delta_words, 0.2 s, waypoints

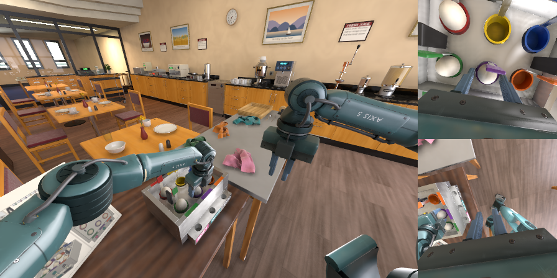R 191 270 287, 0 100 -1, 79 -1 -61, 22. L -50 469 403, -16 98 13, 62 0 78, 56. Base. Camera 584, 0 49 87, 100 0 0

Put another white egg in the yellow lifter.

L left 1 up 3 B500500500
